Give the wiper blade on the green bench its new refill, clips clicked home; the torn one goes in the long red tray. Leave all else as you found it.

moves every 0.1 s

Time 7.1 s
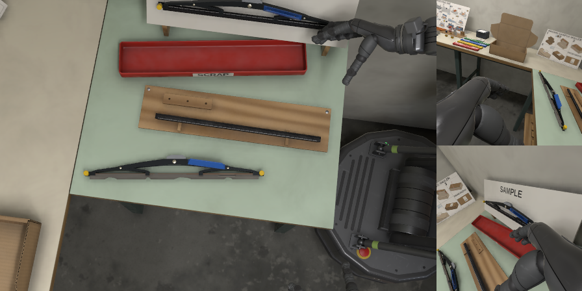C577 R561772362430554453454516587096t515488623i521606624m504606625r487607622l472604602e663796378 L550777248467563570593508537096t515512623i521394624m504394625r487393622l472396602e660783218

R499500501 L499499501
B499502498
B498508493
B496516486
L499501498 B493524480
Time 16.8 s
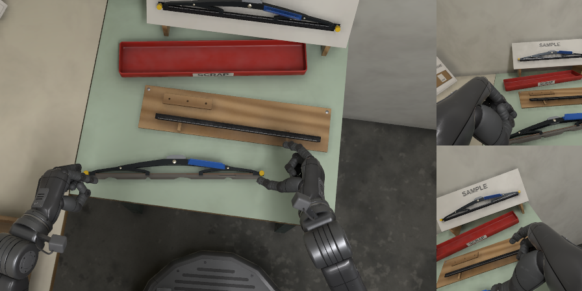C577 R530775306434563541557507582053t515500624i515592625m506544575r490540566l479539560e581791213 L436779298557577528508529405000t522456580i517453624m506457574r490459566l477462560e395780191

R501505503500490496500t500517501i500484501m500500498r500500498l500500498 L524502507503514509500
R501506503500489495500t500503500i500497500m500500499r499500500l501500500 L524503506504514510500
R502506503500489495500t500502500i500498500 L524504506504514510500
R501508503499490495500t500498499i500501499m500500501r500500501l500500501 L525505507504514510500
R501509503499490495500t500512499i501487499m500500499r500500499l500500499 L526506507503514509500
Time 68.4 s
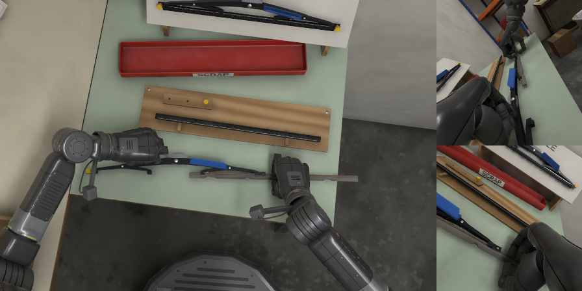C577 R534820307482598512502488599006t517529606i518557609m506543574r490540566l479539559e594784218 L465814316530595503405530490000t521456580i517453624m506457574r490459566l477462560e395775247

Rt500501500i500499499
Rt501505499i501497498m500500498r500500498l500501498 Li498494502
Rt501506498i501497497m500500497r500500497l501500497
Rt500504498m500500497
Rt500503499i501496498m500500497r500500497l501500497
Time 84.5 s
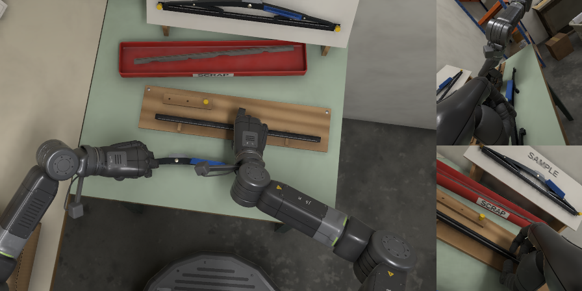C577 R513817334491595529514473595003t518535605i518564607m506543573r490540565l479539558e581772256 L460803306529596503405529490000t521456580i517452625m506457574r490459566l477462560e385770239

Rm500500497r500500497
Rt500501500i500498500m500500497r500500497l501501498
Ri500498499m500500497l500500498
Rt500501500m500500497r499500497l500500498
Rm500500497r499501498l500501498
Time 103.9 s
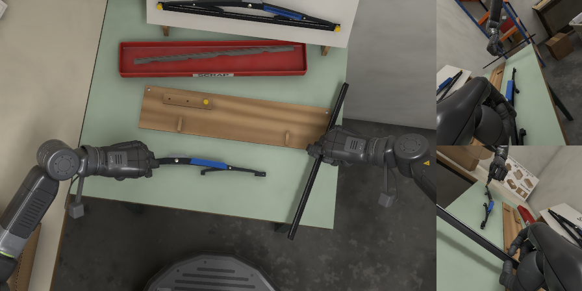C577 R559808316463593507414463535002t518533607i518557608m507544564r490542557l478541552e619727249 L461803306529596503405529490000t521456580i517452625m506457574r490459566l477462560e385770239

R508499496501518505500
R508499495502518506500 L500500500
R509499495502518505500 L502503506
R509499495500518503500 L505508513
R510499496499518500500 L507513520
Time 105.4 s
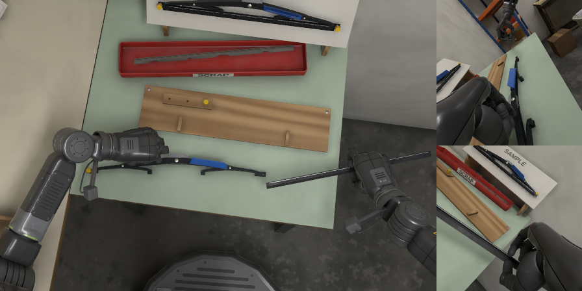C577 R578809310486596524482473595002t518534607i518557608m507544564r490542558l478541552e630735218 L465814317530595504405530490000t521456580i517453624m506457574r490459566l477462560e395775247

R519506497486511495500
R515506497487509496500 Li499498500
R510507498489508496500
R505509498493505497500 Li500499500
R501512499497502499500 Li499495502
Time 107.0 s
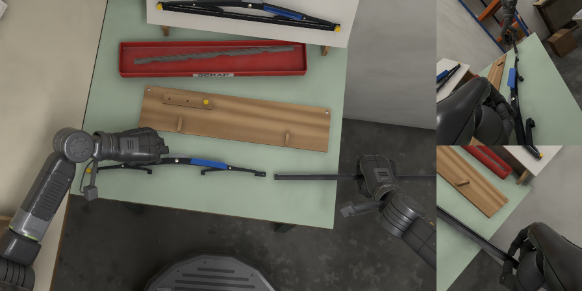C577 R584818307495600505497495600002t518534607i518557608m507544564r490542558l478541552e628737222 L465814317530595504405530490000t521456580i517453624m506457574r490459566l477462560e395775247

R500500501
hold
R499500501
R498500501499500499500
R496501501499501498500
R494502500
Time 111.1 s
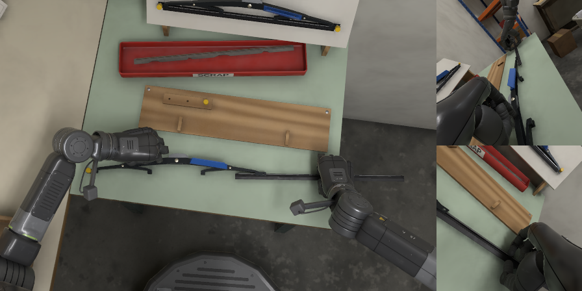C577 R560820307498600504499496600002t517534606i519558608m507544564r490543557l479541552e620749233 L465814317530595504405530490000t521456580i517452624m506457574r490459566l477462560e395775247

R470500501 Li499496501
R471500501 Li499497501
R476500501
R483500501 Li499498501
R491500501
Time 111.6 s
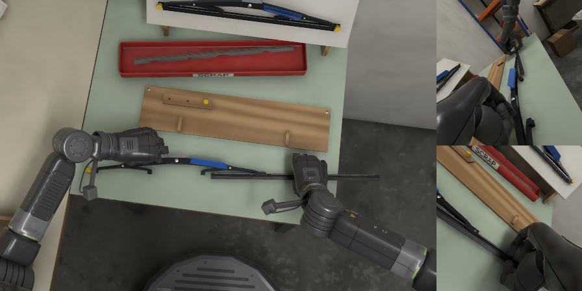C577 R546820307498600504499496600002t517534606i519558608m507544564r490543557l479541552e613756239 L465814317530595504405530490000t521456580i517452625m506457574r490459566l477462560e395775247

hold
Li499496501
hold
hold
R499500500500501500500 Li499495501
R497499500500501499500
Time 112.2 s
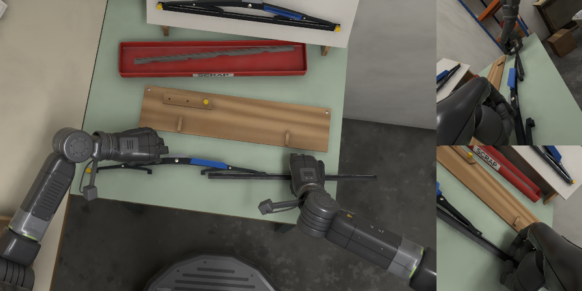C577 R545820307499600504500496600002t517534606i519558608m507544564r490543557l479541552e613757240 L465814317530595504405530490000t521456580i517453624m506457574r490459566l477462560e395775247

R496499500500501499500 Li499494501
R495499501
R494500500
R493500501 Li498493502
R493500501
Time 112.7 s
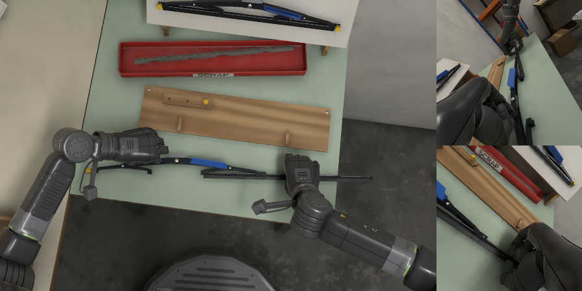C577 R542819307499600504501496600002t517534606i519558608m507544564r490543557l479541552e611759241 L465814317530595504405530490000t521456580i517453624m506457574r490459566l477462560e395775247

R493500501
R495500501 Li499494501
hold
hold
Li498493502
Rt500502498 Li498494502
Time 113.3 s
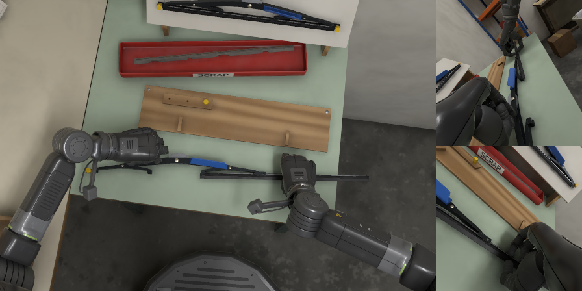C577 R541820307499600504501496600002t517534606i519558608m507544564r490543557l479541552e609760242 L465814317530595504405530490000t521456580i517452624m506457574r490459566l477462560e395775247

Rt500501500i500499500 Li498493502
Rt500499500i500501500 Li499495501
Rt500498500i500502500
Rt500498500i500503500 Li499496501
Rt500498500 Li498491502
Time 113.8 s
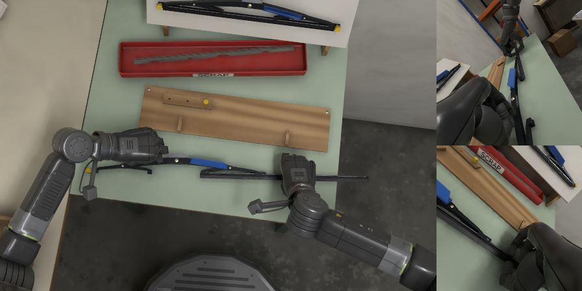C577 R541820307499600504501496600005t517532606i519560608m507544564r490543557l479541552e609760242 L465814317530595504405530490000t521456580i517451624m506457574r490459566l477462560e395775247

Rt500497500i499504500m500500502r500499501l500499501
Rt500498500m500499505r500498503l500499504 Li499496501
Rt500499500m500500506r500499503l500499503 Li499497501
Rm500500506r500497504 Li499498501
R501499501t500499500i500502499m499500505r500499505l501498503 Li499499501
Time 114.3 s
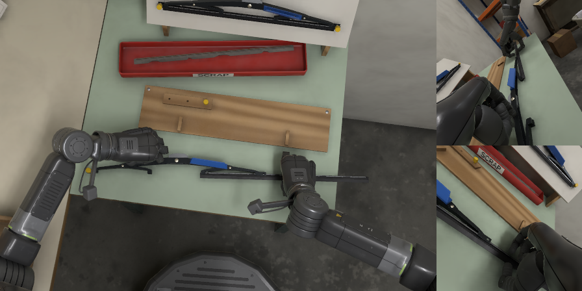C577 R541819307499600504501496600009t517530606i518564608m507544570r490541560l478540555e609760242 L465814317530595504405530490000t521456580i517451624m506457574r490459566l477462560e395775247

R504497501e504495500 Li499499500
R508495501r500501503l501499503e507492499 Li499500500
R514493501t500499500m500500501l500500502e511489495 Li499499500
R520491501500500501500r500500502 Li500502499
R532494503500500502500 Li499499500
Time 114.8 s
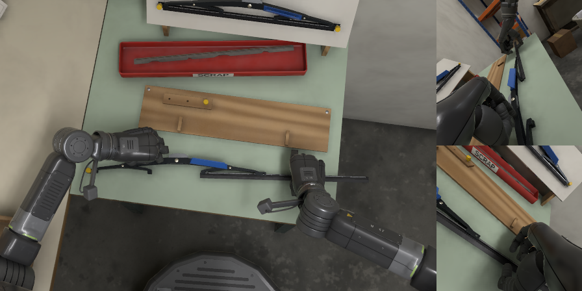C577 R547816307499600504501496600011t517528606i518566607m506544574r491540565l479539559e614755240 L465814317530595504405530490000t521456580i517452624m506457574r490459566l477462560e395775247

R542499503501501504500l500500501
R550501504501501505500
R554501505501500505500 Li501506498
R556501505501500505500
R555501505501501506500 Li501508497
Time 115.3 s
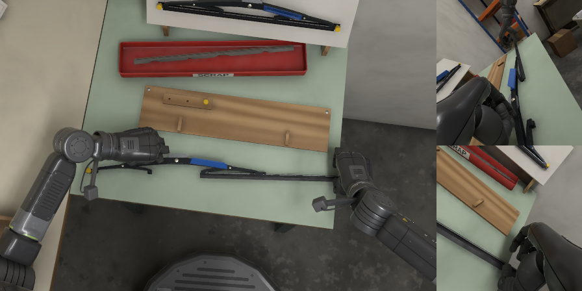C577 R573817308491599506502494600011t517528606i518566607m506544574r491540566l479539560e626743225 L465814317530595504405530490000t521456580i517453624m506457574r490459566l477462560e395775247

R552500505501501506500 Li501505498
R548500504501500505500 Li501506497
R536502504500500503500 Li501507497
R522505503500501502500e502492500
R507508502
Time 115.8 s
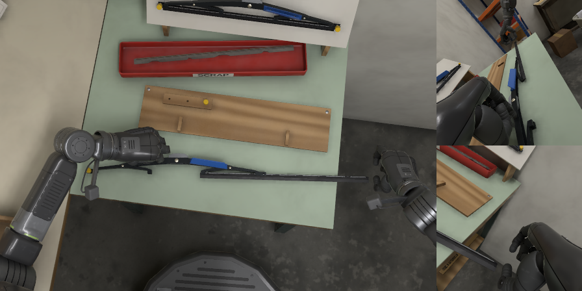C577 R594818310483598507503493600011t517528606i518566607m506544574r491540566l479539560e630734220 L466814317530595504405530490000t521456580i518455623m506457574r490459566l477462560e395775247

R498508501500500500500 Li502509496
R494506500
Li502510495
Li500510495
Li500510495
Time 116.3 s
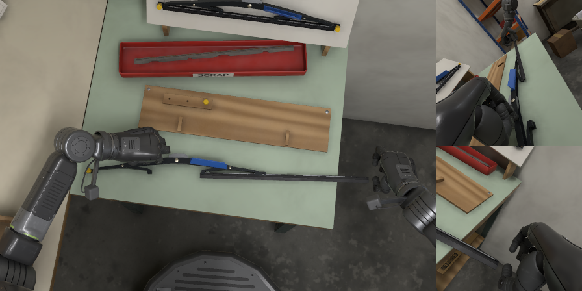C577 R594821310483598507503493600011t517528606i518566607m506544574r491540566l479539560e629735220 L466814317530595504405530490000t521456580i518459621m506457574r490459566l477462560e395775247

Li502509496
hold
R498499501
Li501504497
R498499501 Li501503498
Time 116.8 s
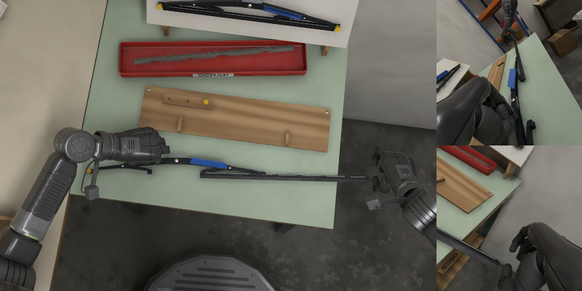C577 R594821310483598507503493600011t517528606i518566607m506544574r491540566l479539560e629736221 L466814317530595504405530490000t521457581i519460622m506457574r490459566l477462560e395775247

hold
Li501505498
Li500504498
R497499500 Li499503498
R494499500 Li499504498
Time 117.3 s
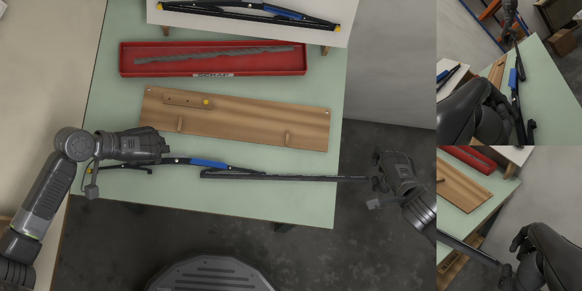C577 R593820310483598507503493600011t517528606i518566607m506544574r491540566l479539560e629736221 L466814317530595504405530490000t521456580i520461621m506457574r490459566l477462560e395775247

R491499500 Li498501499
R489500501
R483499501 Li499502499
R474498501 Li499499501
R468497501 Li498498501
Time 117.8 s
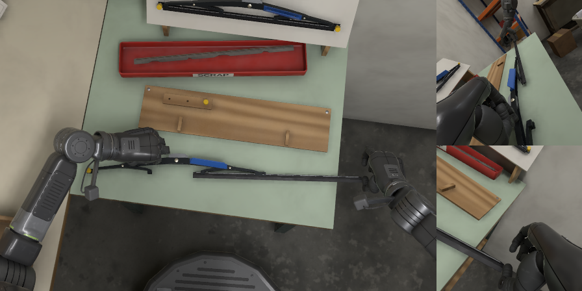C577 R587820310483598507503493600011t517528606i518566607m506544574r491540566l479539560e628738222 L465814316530595504405530490000t521456580i519462620m506457574r490459566l477462560e395775247

R468497501 Li499499500
R471498501t501500501
R476499502 Li498497501
R480499501
R479501501
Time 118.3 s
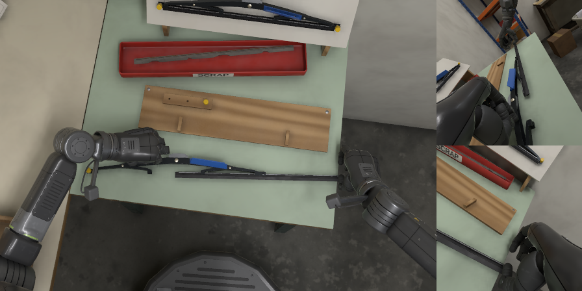C577 R572819310483598508503493600010t517529606i518566607m506544574r491540566l479539560e625744225 L465814316530595504405530490000t521456580i519461620m506457574r490459566l477462560e395775247

R481503501
R483503501t501498501
R486504500
R487504500 Li497497501
R489504500
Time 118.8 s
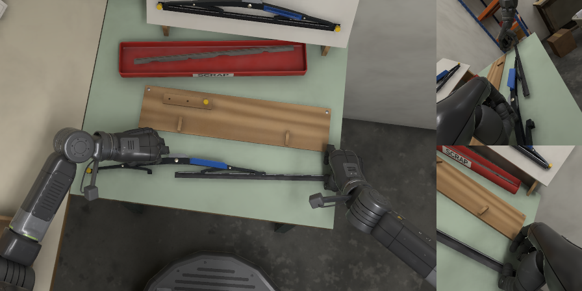C577 R564819311483598508503493600010t517529605i518566607m506544574r491540566l479539560e623748228 L465814316530595504405530490000t521456580i519461620m506457574r490459566l477462560e395775247

R489504500t501497502e496504506
R491504500t501497503
hold
Li498498501
hold
Rt501497503
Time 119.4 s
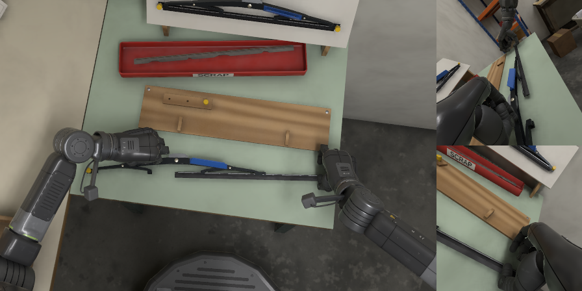C577 R561819311483598508503493600010t517529606i518566607m506544574r491540566l479539560e622749230 L465814316530595504405530490000t521456580i519461620m506457574r490459566l477462560e395775247

Rt501496503 Li498499501
hold
Rt501496503
hold
R495505500 Li498498501
R487505500 Li498497501
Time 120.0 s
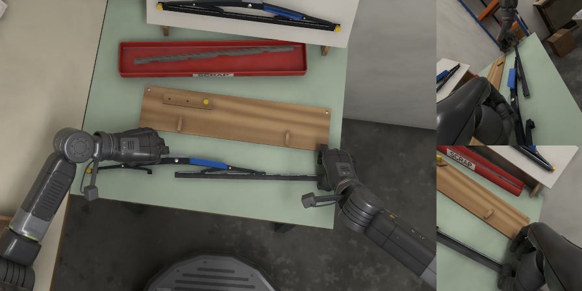C577 R560819311483598508503493600011t517528606i518566607m506544574r491540566l479539560e622749230 L465814316530595504405530490000t521456580i519461621m506457574r490459566l477462560e395775247

R477505500
R469505500
R465505500t501497503 Li497496502
R463505501
R466505500
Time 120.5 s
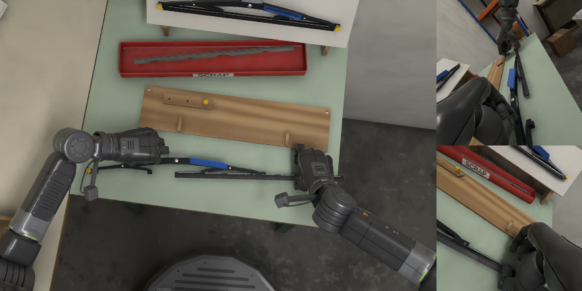C577 R545818311483598508503493600012t517528606i518566607m506544574r491540566l479539560e615757236 L465814316529595504405530490000t521456580i519461621m506457574r490459566l477462560e395775247

R471506499e484513512
R477506498
R480506497 Li497496501
R483506497 Li497495501
R487506499 Li496494502
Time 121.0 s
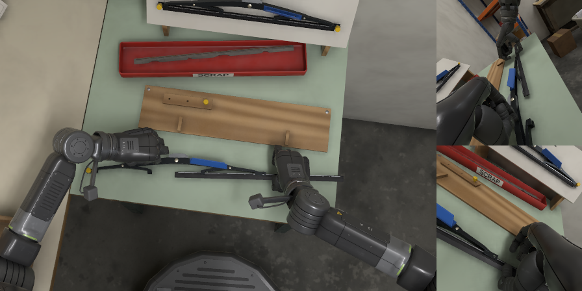C577 R533818310483598508503493600011t517528606i518566607m506544574r491540566l479539560e608762241 L465814316530595504405530490000t521456580i519460621m506457574r490459566l477462560e395775247

R490506500 Li496493503
R491506500
R491506500 Li496494502
R491506500
R493506500
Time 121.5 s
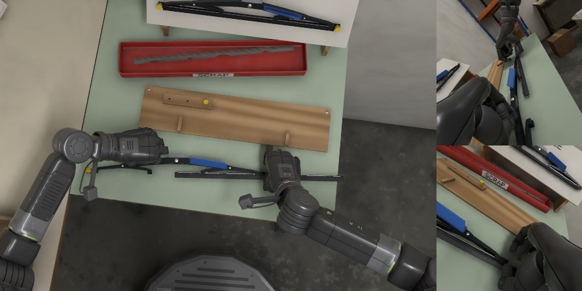C577 R528818310483598508503493600011t517528606i518566607m506544574r491540566l479539560e605764243 L465814316529595504405530490000t521456580i519459621m506457574r490459566l477462560e395775247

Rt502497502
hold
Li497495502
Li497496502
R501501500
R503495500 Li497497502
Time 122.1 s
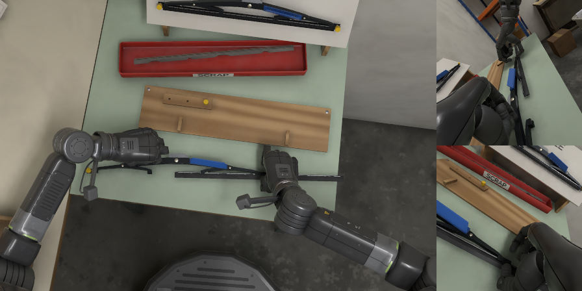C577 R528818310483598507503493600013t519527607i518566607m506544574r491540566l479539560e604765243 L465814316530595503405530490000t521456580i519460621m506457574r490459566l477462560e395775247

R510492501 Li498497501
R521492502t499501499 Li498497501
R533495502t499502498e524481488
R545497502e529476482
R551499502t499502499e529474478
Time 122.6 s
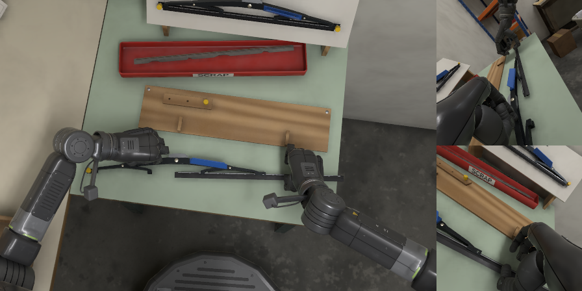C577 R544815310483598508503493600012t518527607i518566607m506544574r491540566l479539560e613757238 L465814316530595503405530490000t521456580i519460620m506457574r490459566l477462560e395775247

R553501501e527474476 Li498498501
R552501502e524474477
R553500502
R549499502 Li498499501
R543500501
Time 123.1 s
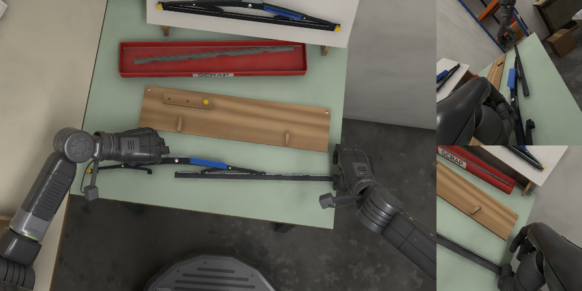C577 R571815310483598508503493600011t517528606i518566607m506544574r491540566l479539560e625744226 L465814316530595503405530490000t521456580i519461620m506457574r490459566l477462560e395775247

R532502501 Li499499501
R519506501
R507510502 Li498498501
R499511501 Li498497501
R494508501
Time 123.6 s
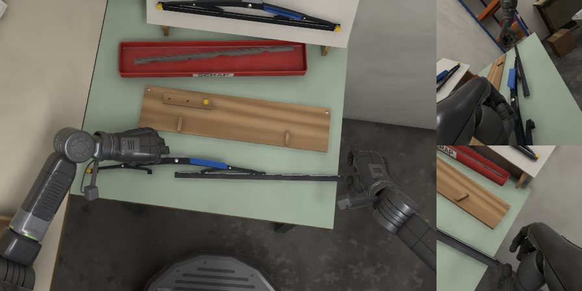C577 R578819310483598507503493600011t517528606i518566607m506544574r491540566l479539560e627741223 L465814316530595503405530490000t521456580i519462620m506457574r490459566l477462560e395775247

R492503501 Li498496502
R491500501
R489499501
R488500501
R488500501
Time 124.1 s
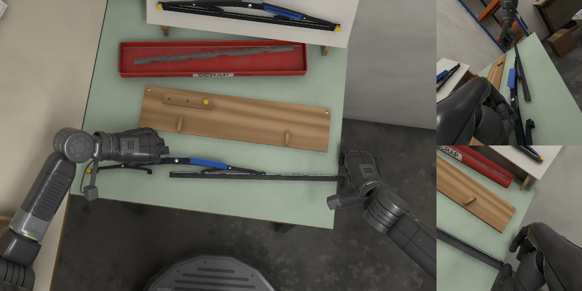C577 R573820310483598508503493600011t517528606i518566607m506544574r491540566l479539560e626744224 L465814316529595503405530490000t521457580i519461621m506457574r490459566l477462560e395775247

R488500501 Li498496501
R487500502
R485500501 Li497494502
R484500501 Li497494503
R484500501
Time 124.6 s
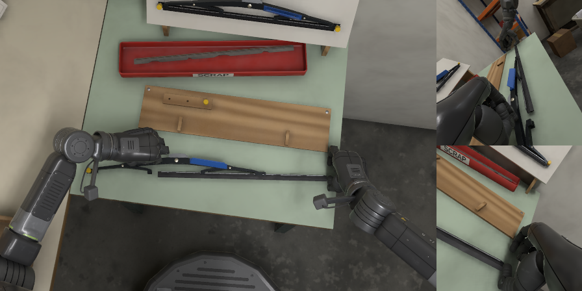C577 R566820310483598507503493600011t517528606i518566607m506544574r491540566l479539560e624748227 L465814316529596503405530490000t521456580i519461621m506457574r490459566l477462560e395775247

R486500502e496504507
R488500502
R489500502 Li497494502
R492500501
Li496493502
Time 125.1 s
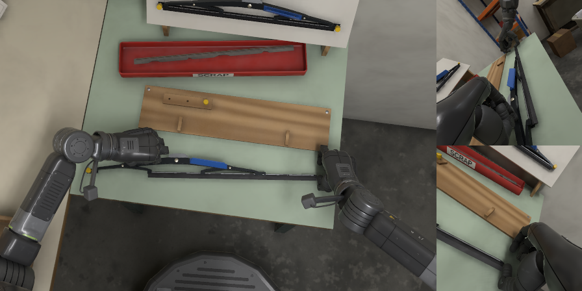C577 R561820310483598507503493600011t517528606i518566607m506544574r491540566l479539560e622750229 L465814316529596503405530490000t521456580i519460621m506457574r490459566l477462560e395775247

Li496492503
hold
hold
Li497493503
R500501501
Li497494502
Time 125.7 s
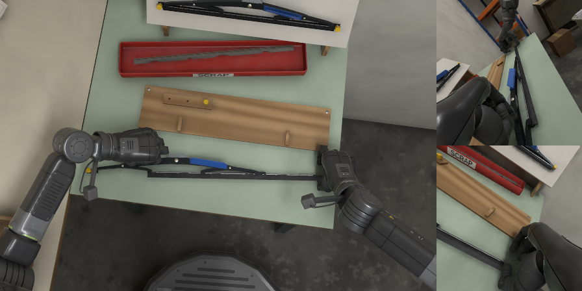C577 R561820310483598507503493600011t517528606i518566607m506544574r491540566l479539560e621750229 L465814316529596503405530490000t521456580i519460621m506457574r490459566l477462560e395775247

R500501501
hold
hold
R500500501
R499500501 Li497495503
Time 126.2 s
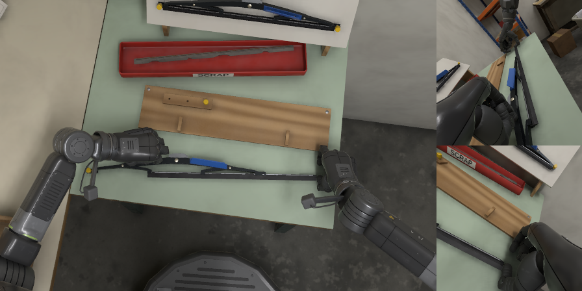C577 R561820310483598507503493600011t517528606i518566607m506544574r491540566l479539560e621750229 L465814316529596503405530490000t521456580i519460620m506457574r490459566l477462560e395775247

R492500501
R483500501 Li498497502
R473500501
R467500501 Li498495502
R463500502
